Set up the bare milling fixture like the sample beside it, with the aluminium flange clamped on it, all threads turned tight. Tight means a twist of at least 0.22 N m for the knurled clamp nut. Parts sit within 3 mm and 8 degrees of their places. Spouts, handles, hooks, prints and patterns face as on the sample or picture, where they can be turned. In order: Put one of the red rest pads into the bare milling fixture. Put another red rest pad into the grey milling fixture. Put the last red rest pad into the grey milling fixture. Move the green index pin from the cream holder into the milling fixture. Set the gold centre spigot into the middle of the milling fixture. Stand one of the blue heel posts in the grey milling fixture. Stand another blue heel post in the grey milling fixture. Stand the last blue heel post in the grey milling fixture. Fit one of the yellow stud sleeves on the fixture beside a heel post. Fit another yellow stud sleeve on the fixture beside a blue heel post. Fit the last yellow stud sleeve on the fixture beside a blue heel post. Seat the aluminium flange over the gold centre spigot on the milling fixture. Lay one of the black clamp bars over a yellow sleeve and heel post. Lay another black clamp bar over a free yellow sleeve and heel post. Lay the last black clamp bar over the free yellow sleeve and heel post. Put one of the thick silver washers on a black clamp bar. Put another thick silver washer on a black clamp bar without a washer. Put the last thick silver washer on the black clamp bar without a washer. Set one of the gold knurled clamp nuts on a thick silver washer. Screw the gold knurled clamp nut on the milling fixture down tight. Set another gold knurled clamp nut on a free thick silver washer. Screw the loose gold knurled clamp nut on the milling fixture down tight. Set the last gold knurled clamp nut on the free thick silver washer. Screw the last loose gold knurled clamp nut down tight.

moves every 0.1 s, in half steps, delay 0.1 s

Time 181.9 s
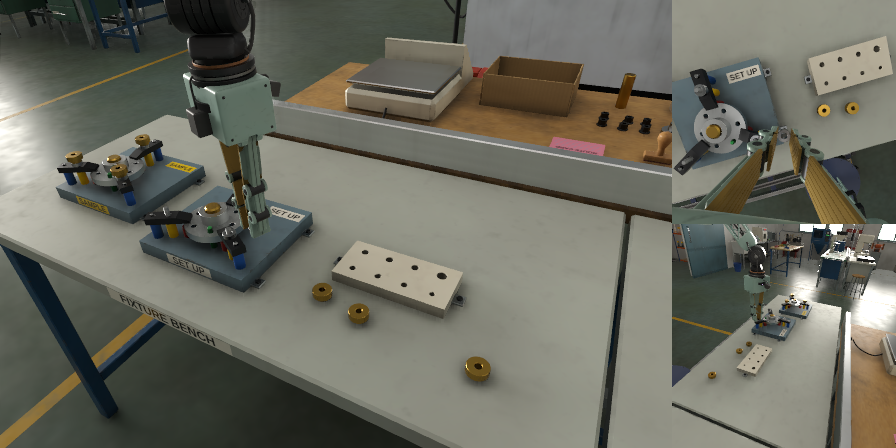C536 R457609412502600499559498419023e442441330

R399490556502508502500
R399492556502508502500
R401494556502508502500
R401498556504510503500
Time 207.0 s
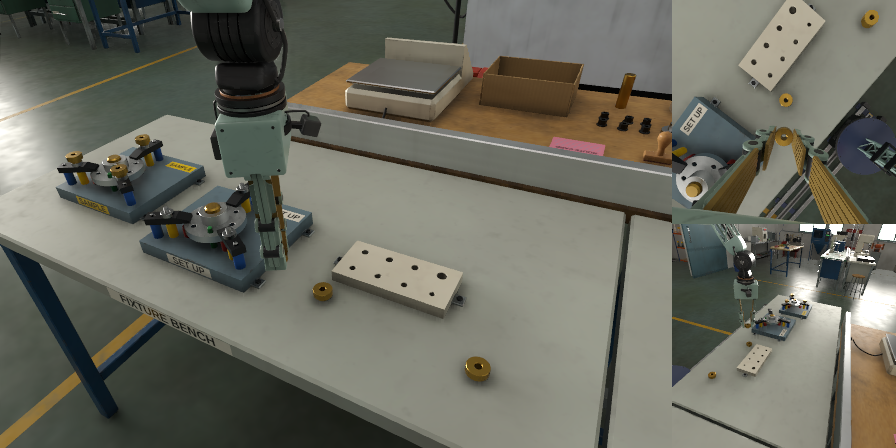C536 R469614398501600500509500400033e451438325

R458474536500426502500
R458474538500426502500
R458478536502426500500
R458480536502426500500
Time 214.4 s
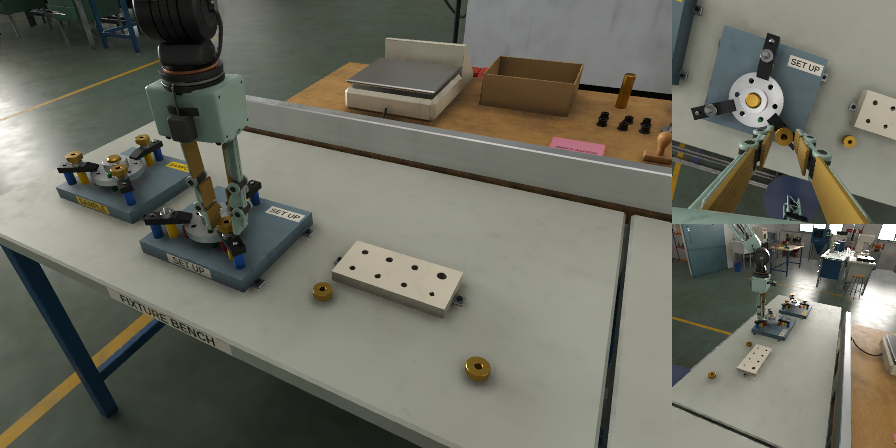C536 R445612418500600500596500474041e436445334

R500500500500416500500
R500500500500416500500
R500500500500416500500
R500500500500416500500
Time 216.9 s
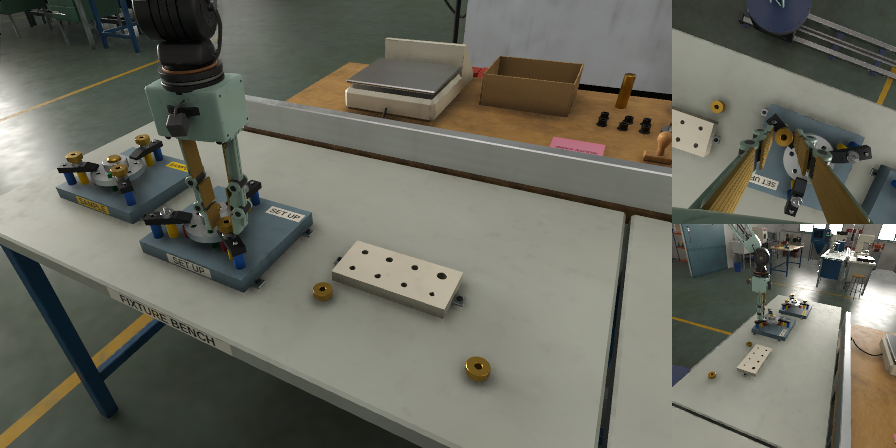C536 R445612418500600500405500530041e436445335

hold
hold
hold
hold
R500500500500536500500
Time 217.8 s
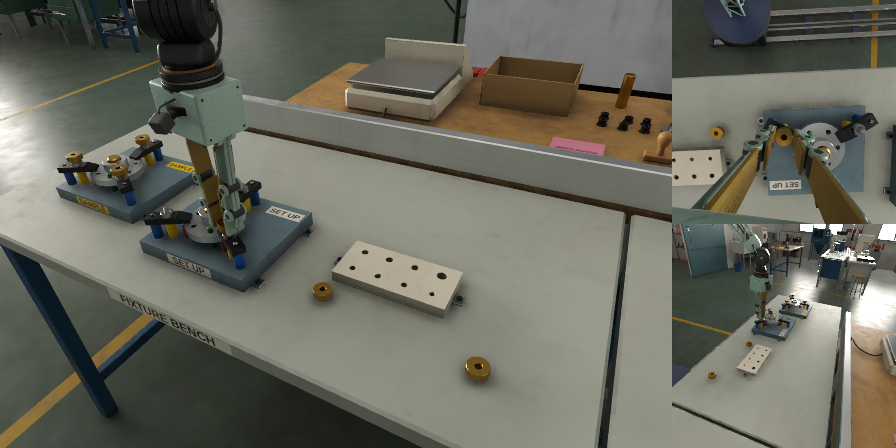C536 R445612418500600500429500570033e436445335

R500500500502586500500
R500500500500586500500
R500500500500586500500
R500500500500586500500
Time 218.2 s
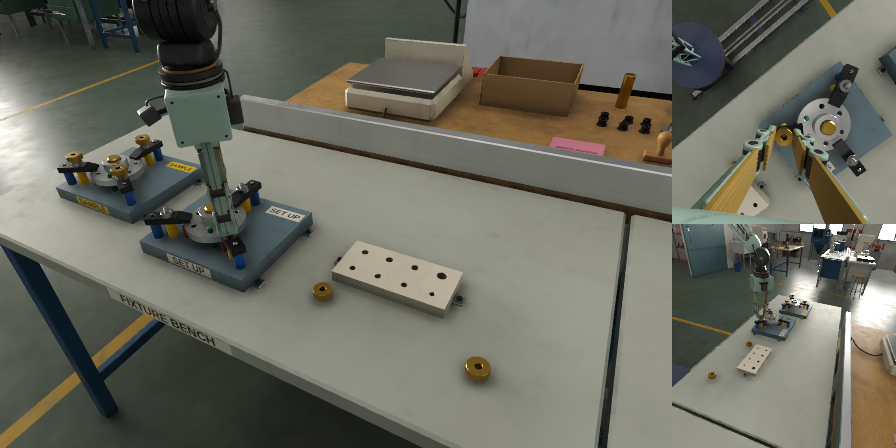C536 R445612418500600500482500598033e436445335

R500500500500586500500
R500500500500586500500
R500500500500586500500
R500500500500586500500
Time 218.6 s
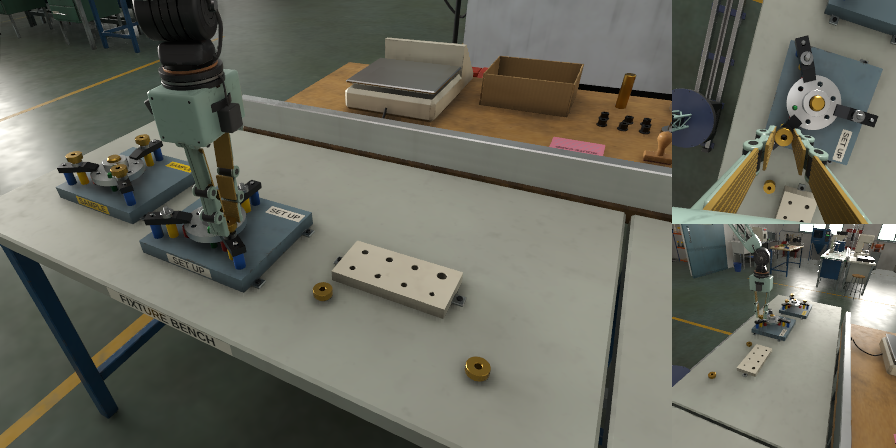C536 R445612418500600500542500591033e436445335

R500500498500586500500
R500500498500586500500
R500500498500586500500
R500500498500586500500
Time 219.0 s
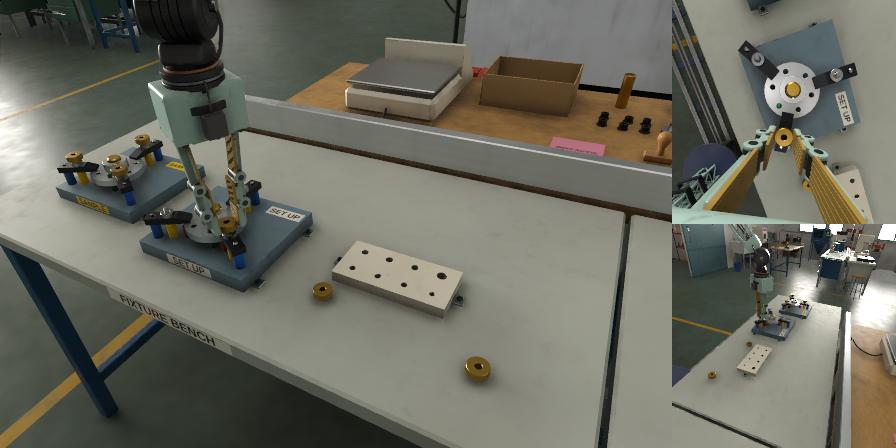C536 R445612418500600500587500549033e436445335

R500500498500586500500
R500500498500586500500
R500500498500586500500
R500502498500586500500
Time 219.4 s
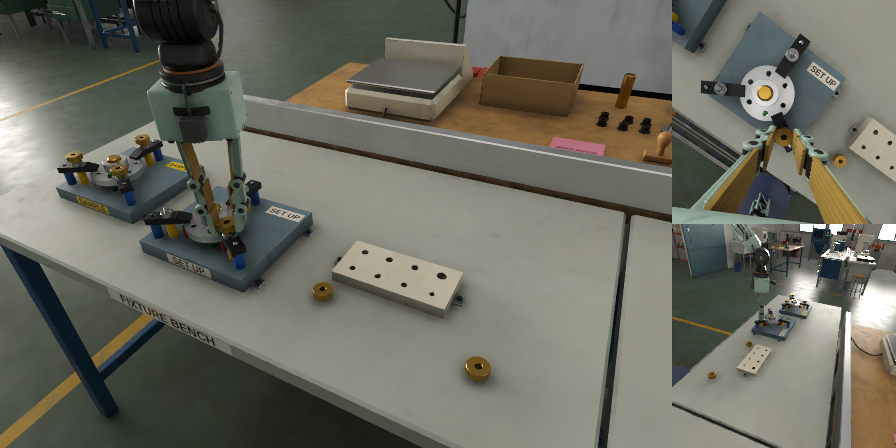C536 R445612418500600500599500490033e436445334

R500502498500586500500
R500502500498586500500
R500502500500586500500
R500502500500586500500
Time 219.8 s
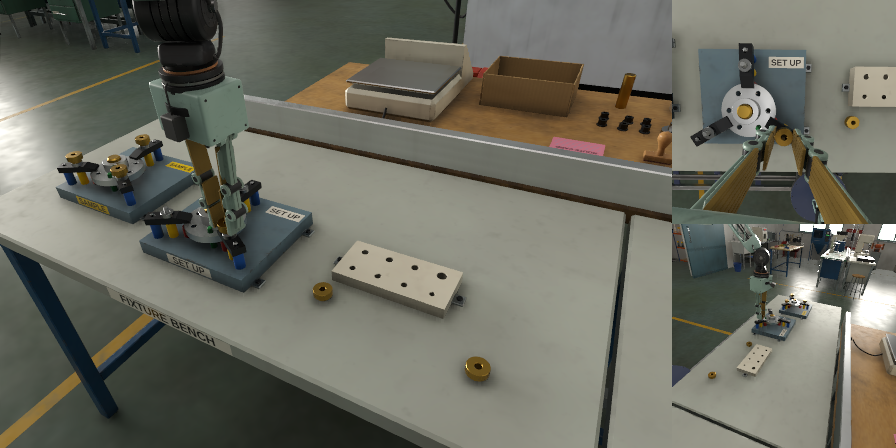C536 R445612418500600500575500434033e436445335

R500502498500586500500
R500502500500586502500
R500502500500588502500
R498502500500586500500
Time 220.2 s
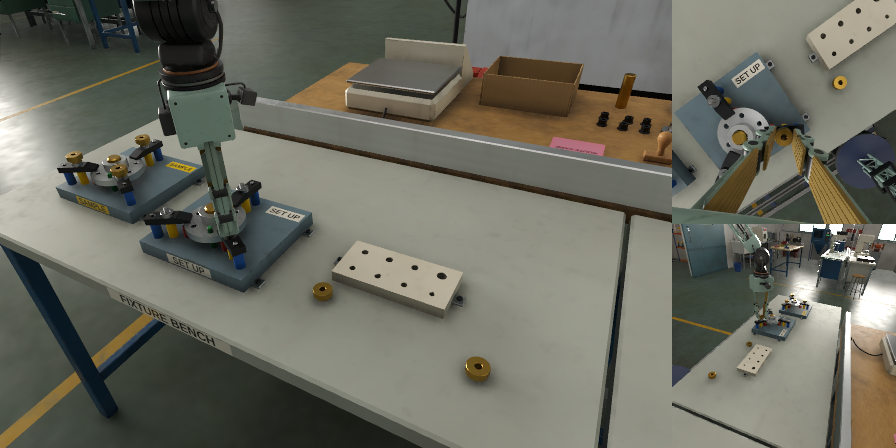C536 R445613418500600500524500403033e436445335

R498502500500586500500
R498502500500586500500
R500502500500586502500
R500502500500586500500
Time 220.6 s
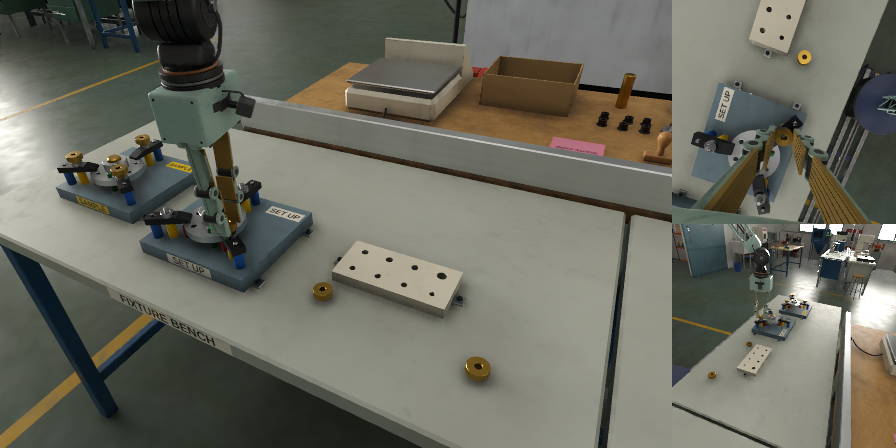C536 R445613418501600500463500407033e436445335

R500502500500588500500
R498502500502586500500
R500502500502586500500
R500502500500586500500
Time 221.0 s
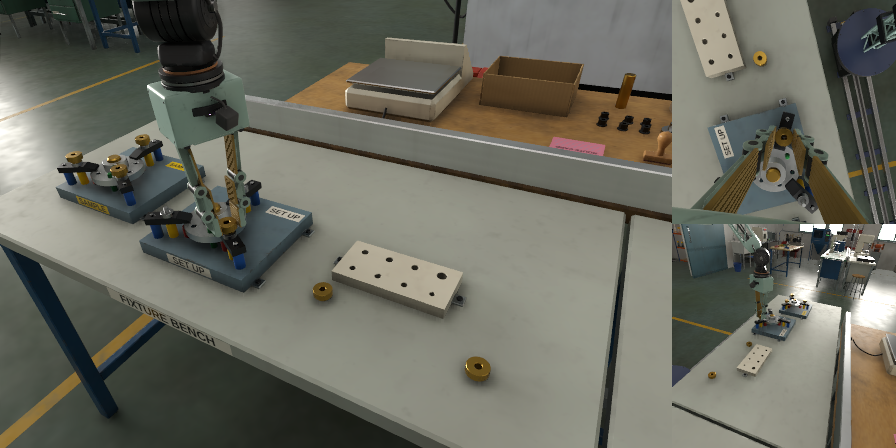C536 R445613418500600500416500446033e436445335

R500502502500582500510
R500502500500552500508
hold
R500500500500502500500
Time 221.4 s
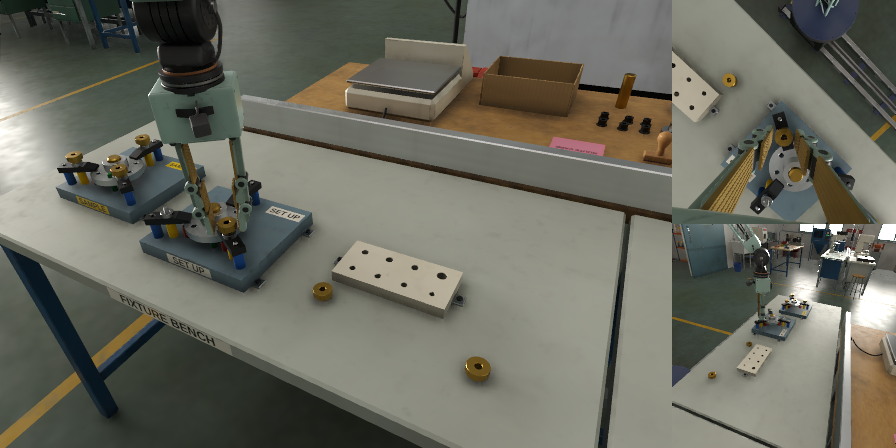C536 R445613418500600500401500489042e436445335

hold
hold
hold
R500500500500486500500
R500500502500470500500
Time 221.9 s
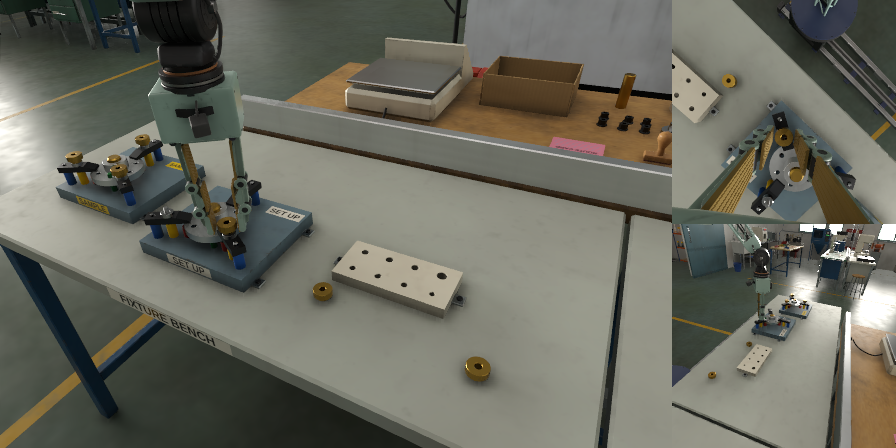C536 R445613418500600500401500489041e436445335

R500500502500446502500
R500498500500428502500
R500500500500418500500
R500500500500416500500
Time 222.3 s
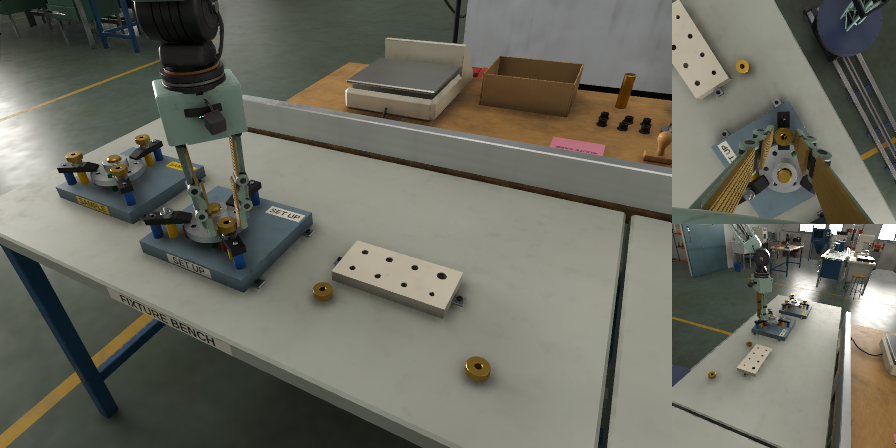C536 R445613418500600500410500456041e436445335

R500500500500414500500
R502500500500416500500
R500498500500416500500
R500500502500416500500
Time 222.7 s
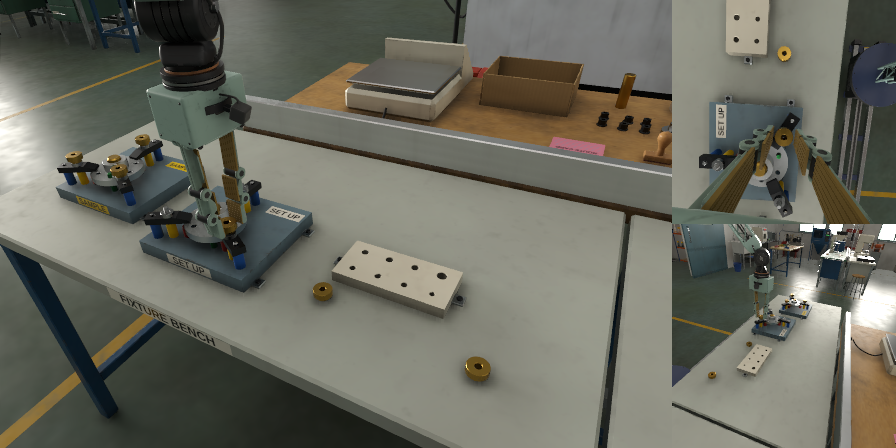C536 R445613418500600500451500413041e436445335

R500500500500416500500
R500500500500416500500
R500500500500416500500
R500500500500416500500
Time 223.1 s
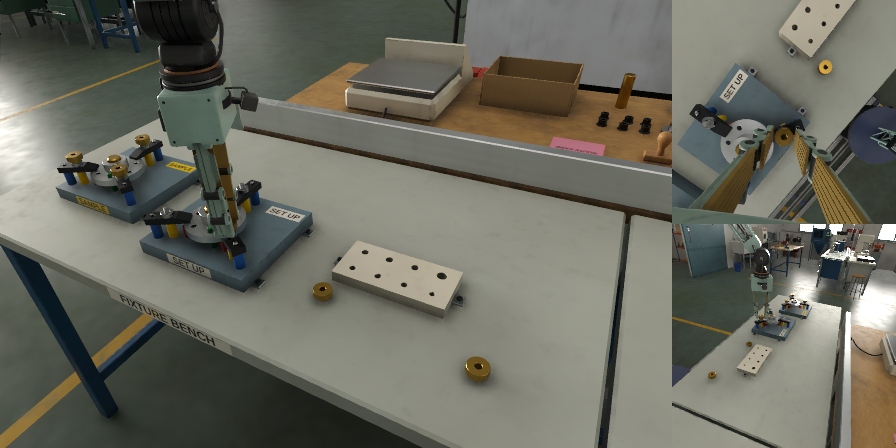C536 R445613418500600500509500400041e436445335

R500500500500416500500
R500500500500416500500
R500500500500416500500
R500500500500416500500
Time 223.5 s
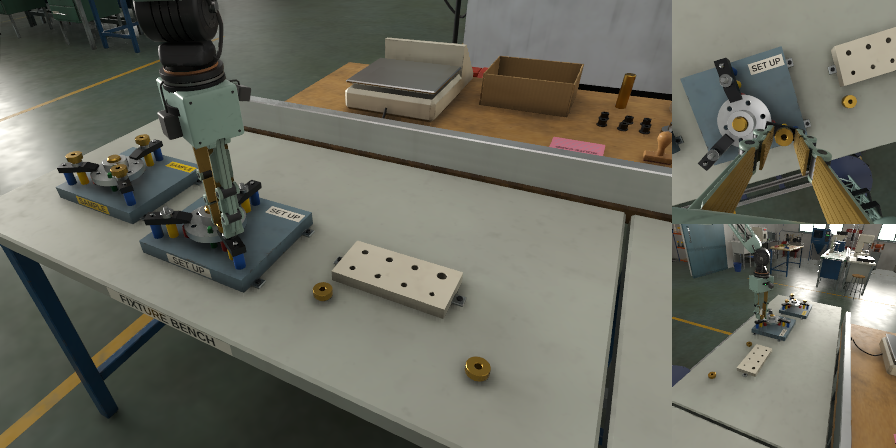C536 R445613418500600500564500423041e436445335

R500500500500416500500
R500500500500416500500
R500500500500416500500
R500500500500416500500
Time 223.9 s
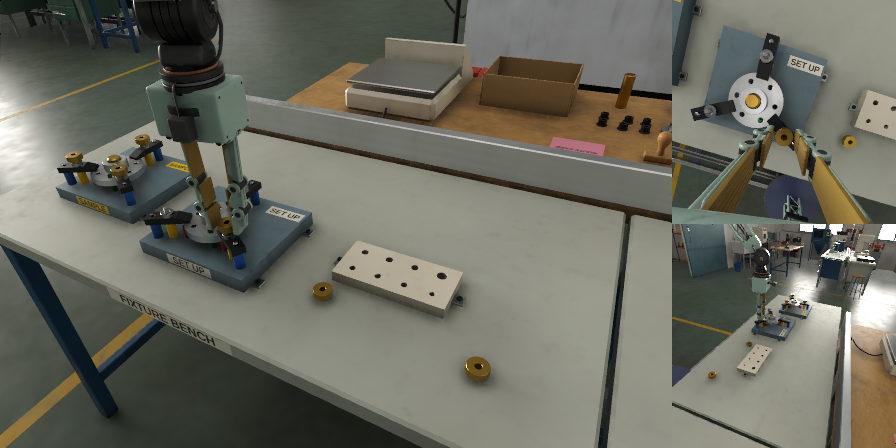C536 R445613418500600500596500473041e436445335

R500500500500416500500
R500500500500416500500
R500500500500416500500
R500500500500414500500
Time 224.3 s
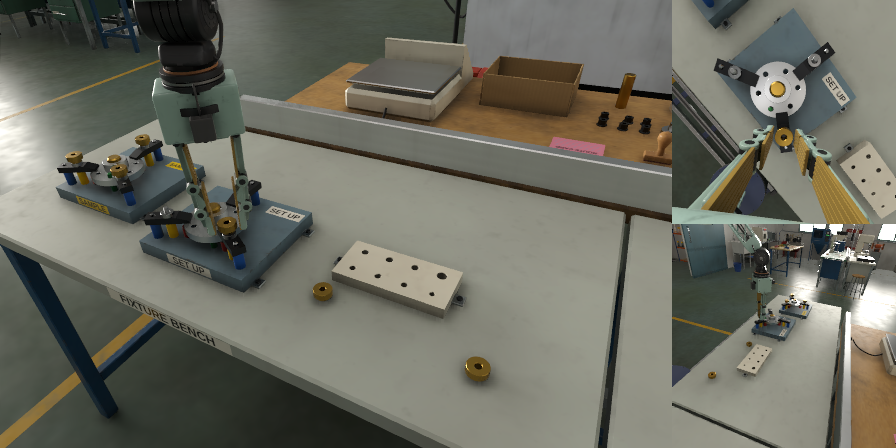C536 R445613418500600500594500533041e436445335

R500500500500414500500
R500500500500416500500
R500500500500416500500
R500500500500416500500
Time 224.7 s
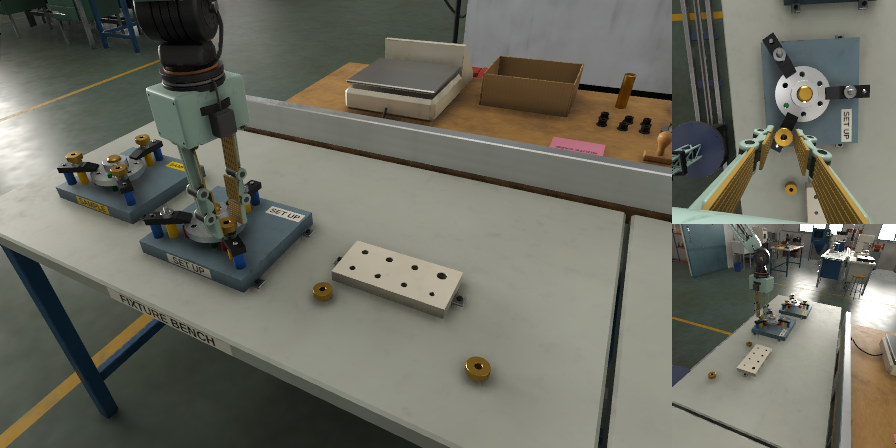C536 R445613418500600500559500581041e436445335

R500500500500416500500
R500500500500416500500
R500500500500416500500
R500500500500416500500
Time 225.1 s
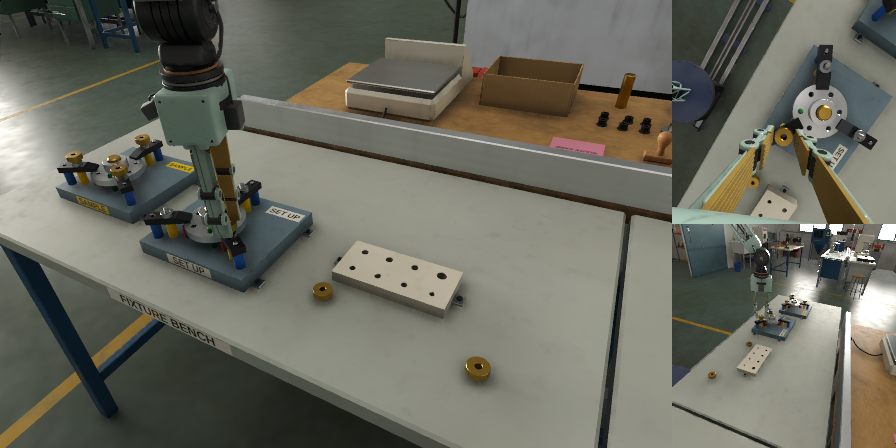C536 R445613418500600500502500600041e436445335

R500500500500416500500
R500500500500416500500
R500500500500416500500
R500500500500416500500
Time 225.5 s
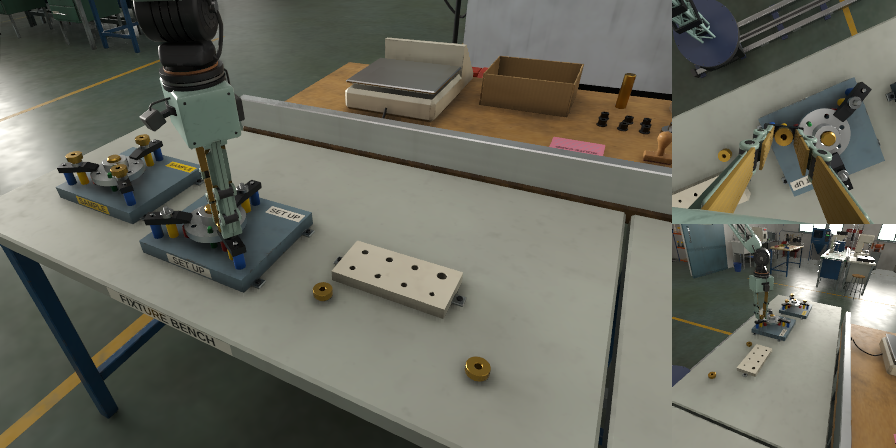C536 R445613418500600500445500583041e436445335

R500500500500416500500
R500500500500422500500
R500500500500450500500
R500500500500480500500
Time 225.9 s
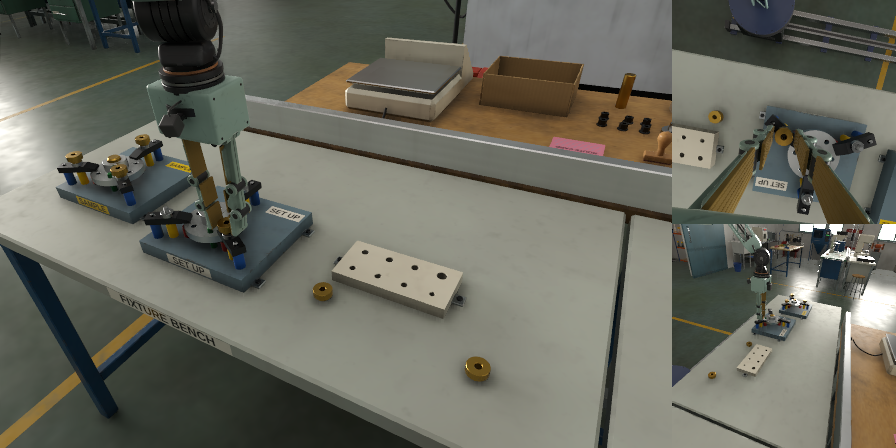C536 R445613418500600500408500539041e436445335

hold
R500500500500500500478
hold
hold
hold
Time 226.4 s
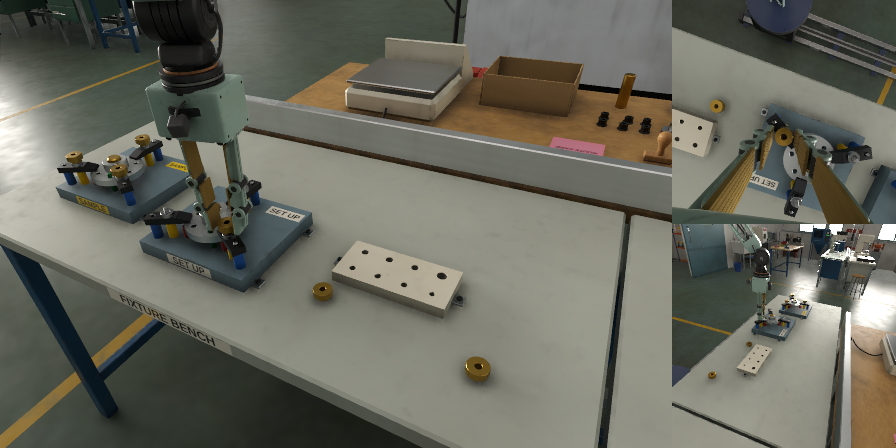C536 R445613418500600500405500530040e436445335

hold
hold
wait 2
R500500500500536500500
R500500500500570500500
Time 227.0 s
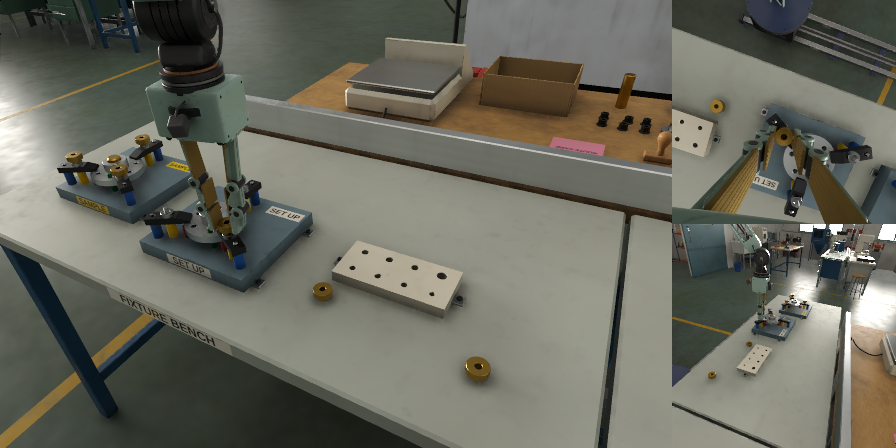C536 R445613418500600500405500530033e436445335

R500500500500586500500
R500500500500586500500
R500500500500586500500
R500500500500586500500
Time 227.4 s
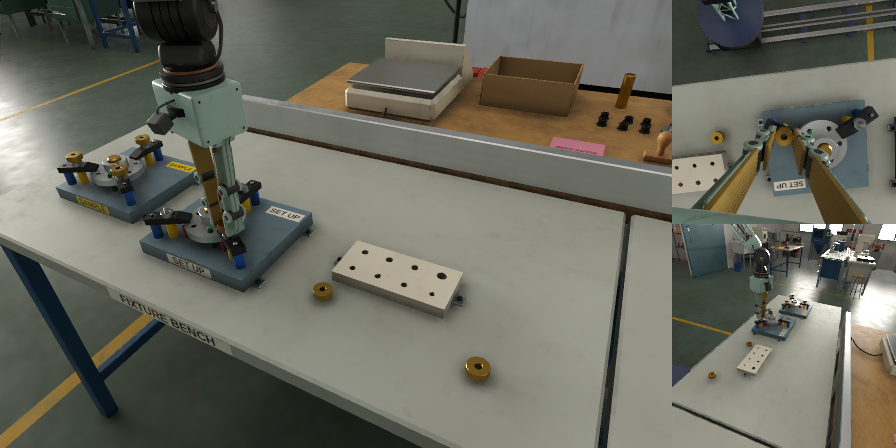C536 R445613418500600500434500575033e436445335

R500500500500586500500
R500500500500586500500
R500500500500586500500
R500500500500586500500
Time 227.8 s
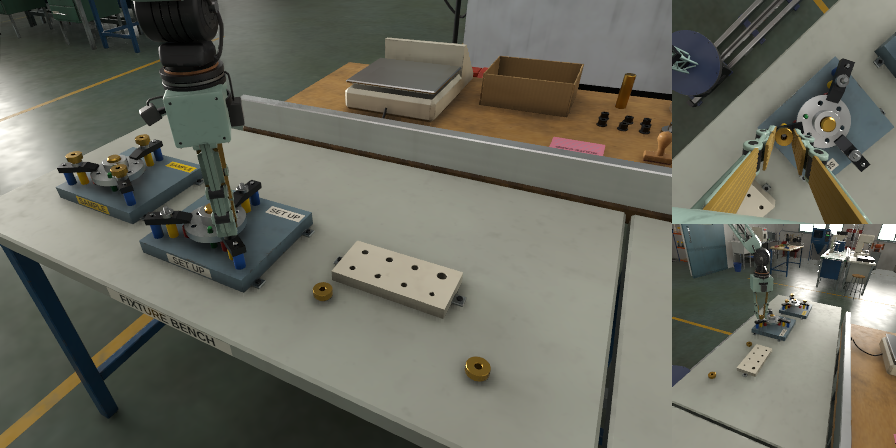C536 R445613418500600500490500599033e436445335

R500500500500586500500
R500500500500586500500
R500500500500586500500
R500500502500586500500
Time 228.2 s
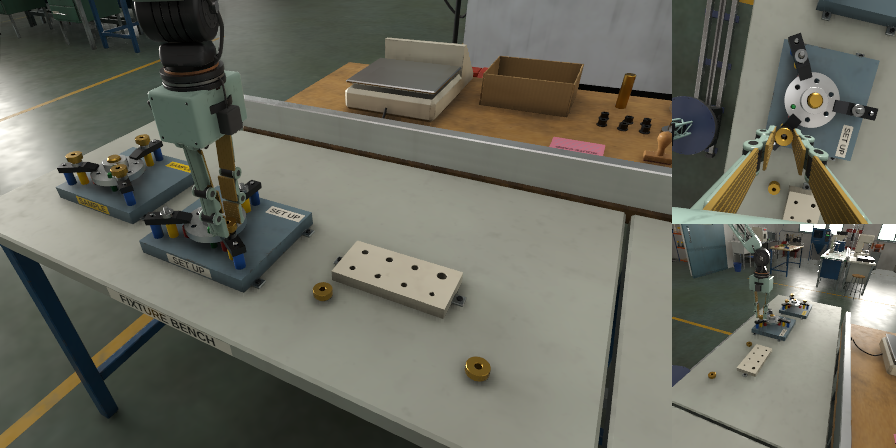C536 R445613418500600500549500587033e436445335

R500500502500588500500
R500500502500586500500
R500500502500586500500
R500500502500586500500
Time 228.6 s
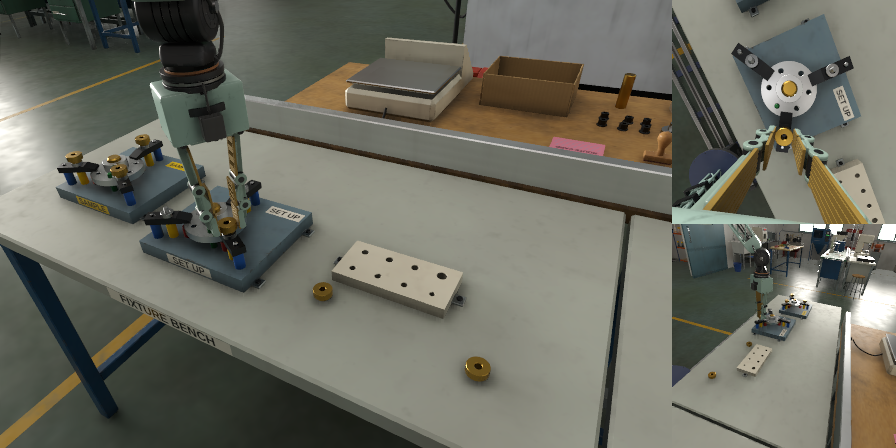C536 R445613418500600500591500542033e436445335

R500500502500586500500
R500500502500586500500
R500500502500586500500
R500500502500586500500
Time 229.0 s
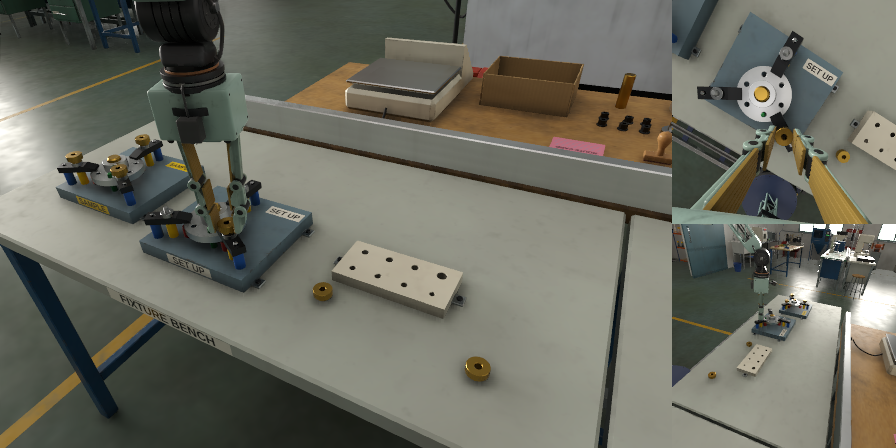C536 R445613418500600500598500482033e436445335

R500500502500586500500
R500500502500586500500
R500500502500586500500
R500500500500586500500
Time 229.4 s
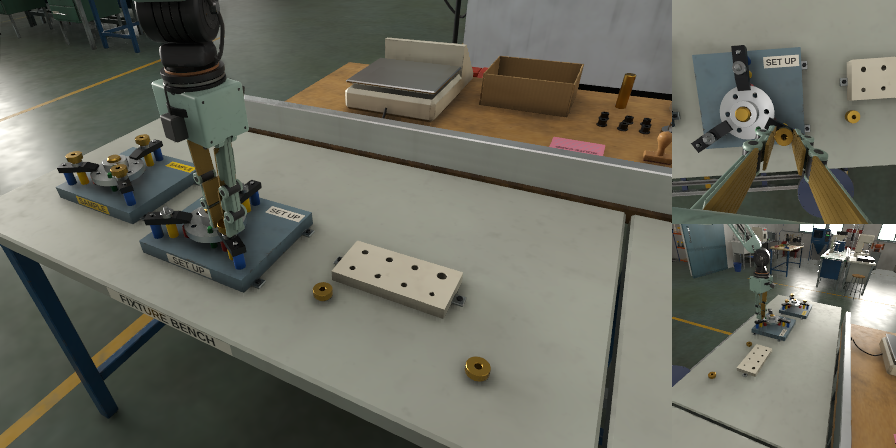C536 R445613418500600500570500429033e436445335

R500500500500586500500
R500500500500586500500
R500500502500586500500
R500500500500586500500
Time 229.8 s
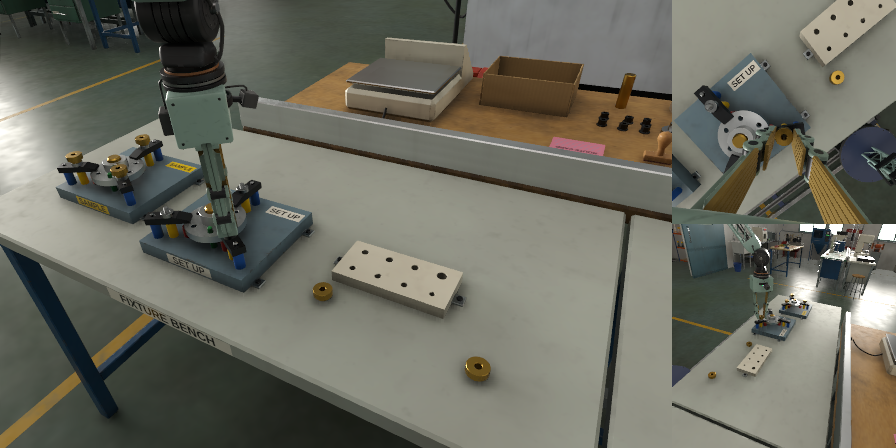C536 R445613418500600500516500401033e436445335

R500500500500588500500
R500502500500588500500
R500502500498586500500
R500502500500586500500
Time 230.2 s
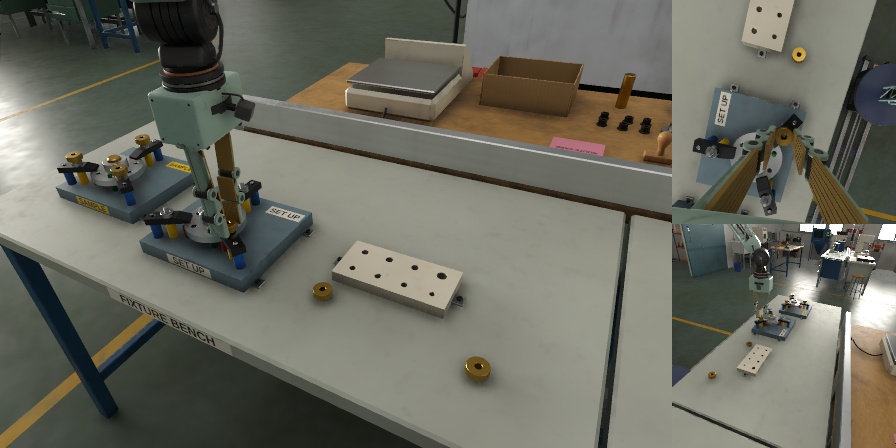C536 R445613418500600500455500411033e436445335

R500502500500586500500
R500502500500586500500
R500502500500586500500
R500502500500580500510
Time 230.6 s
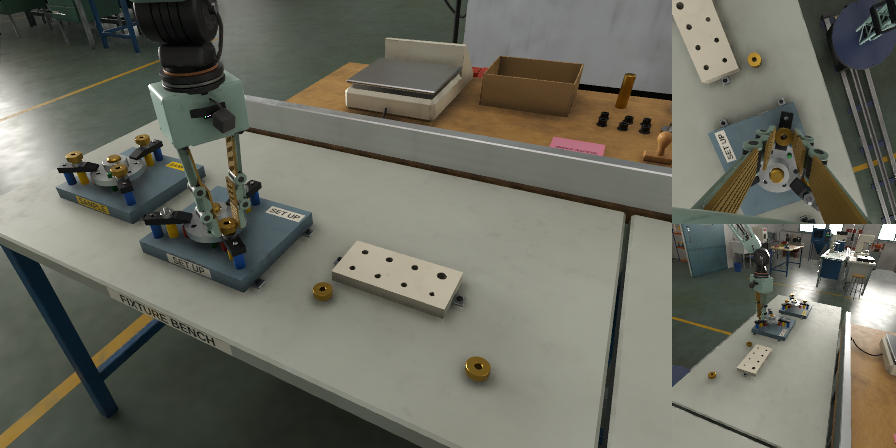C536 R445613418500600500412500453033e436445335

R500502500500552500508
R500500500500520500500
hold
hold
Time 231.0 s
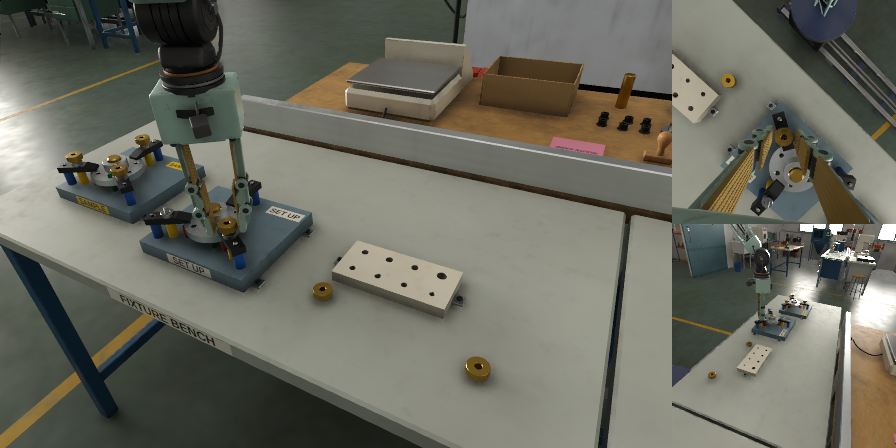C536 R445613418500600500401500490042e436445335

hold
R500502500500500500500
hold
hold
hold
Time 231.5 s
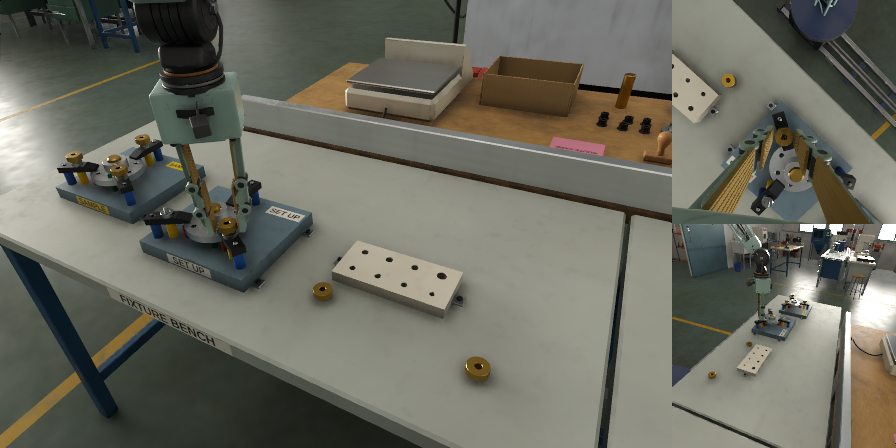C536 R445613418500600500401500489041e436445335

R500498500500486500500
R500498500500470500500
R500498500500448500500
R500500500500428500500
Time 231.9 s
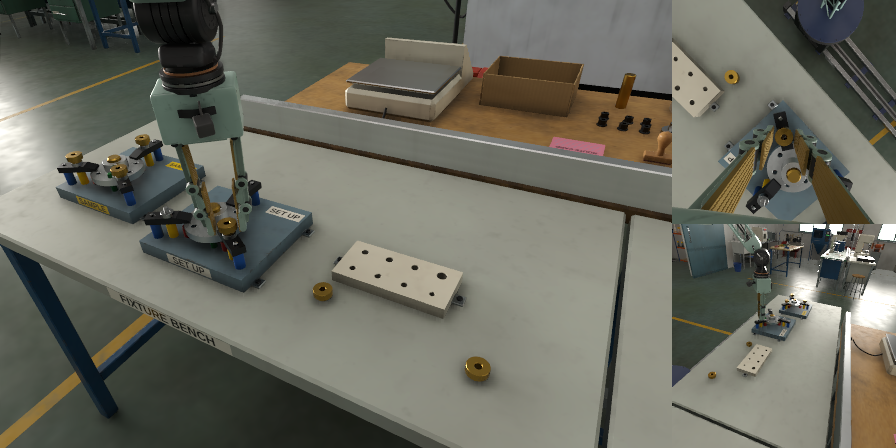C536 R445613418500600500402500480041e436445335

R500500500500416500500
R500500500500416500500
R500500500500416500500
R500500500500416500500
